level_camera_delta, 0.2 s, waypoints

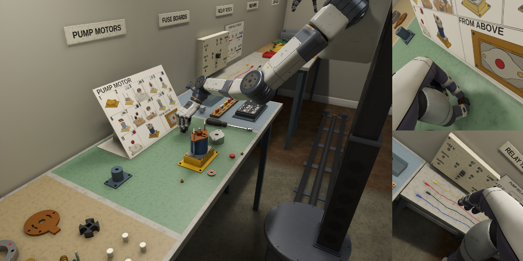R 593 114 1600, 0 100 0, -86 0 51, 96, tips 15 -12 123, 21 106 124, 4 106 125, -13 107 122, -28 104 102. L -55 587 1098, -2 100 -1, 80 3 60, 2, tips 15 -34 125, 16 -58 127, 6 -44 75, -10 -41 66, -21 -40 59. Camera 608, 0 48 88, 100 0 0

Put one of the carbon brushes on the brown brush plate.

R500500500 L500501500500500500498t501486495i502513494m500500497r500500497l500500497
